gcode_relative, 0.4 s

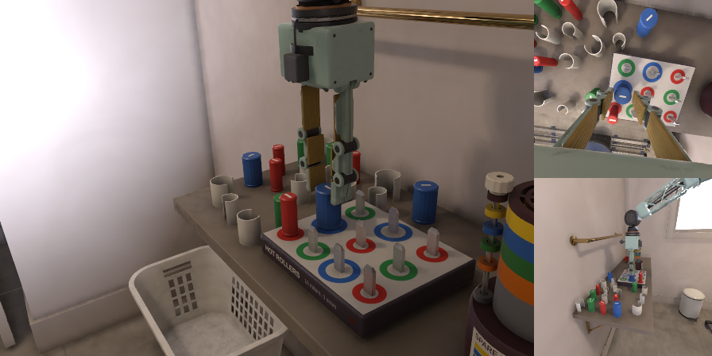R 1049 -194 120, 1 0 -100, 3 -100 0, 50. Camera 635 -748 439, 44 80 -41, 86 -51 -7

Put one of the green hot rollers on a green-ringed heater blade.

G91 G1 X6.9 Y27.3 Z66.1 A-0.1 B-3.8 C3.5 S49.8
